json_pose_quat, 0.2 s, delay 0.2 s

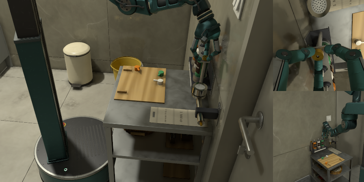R 570 -407 234, 9 -1 -100, -44 90 -5, 22, tips 0 -17 150, 20 11 152, -16 10 151. Base. Camera 53 -1251 773, 21 77 -60, 97 -26 1
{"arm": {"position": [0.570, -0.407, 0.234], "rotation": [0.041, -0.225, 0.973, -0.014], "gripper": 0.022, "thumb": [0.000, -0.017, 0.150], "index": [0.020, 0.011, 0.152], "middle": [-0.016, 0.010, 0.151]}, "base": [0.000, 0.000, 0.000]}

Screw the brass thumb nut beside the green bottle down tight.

{"arm": {"position": [0.572, -0.406, 0.233], "rotation": [0.041, 0.016, 0.999, -0.026], "gripper": 0.023, "thumb": [0.000, 0.012, 0.131], "index": [-0.021, -0.012, 0.118], "middle": [0.021, -0.012, 0.119]}}
